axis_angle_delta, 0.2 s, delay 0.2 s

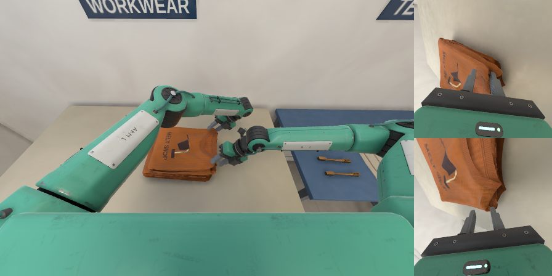R 409 -47 131, -2 61 -79, 0 -79 -61, 35. L 627 -31 97, -1 67 -74, 0 -74 -67, 32. Base. Head 0 53. Camera 131 -2 675, 60 0 -80, 0 -100 0

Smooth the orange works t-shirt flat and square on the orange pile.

right position: 0.0 0.0 0.0; rotation: -0.69 -0.62 0.37 0.1
left position: 0.0 -1.8 0.4; rotation: -1.00 -0.09 0.00 2.9
base: 0.0 0.0 0.0
head: 0.0 -0.1
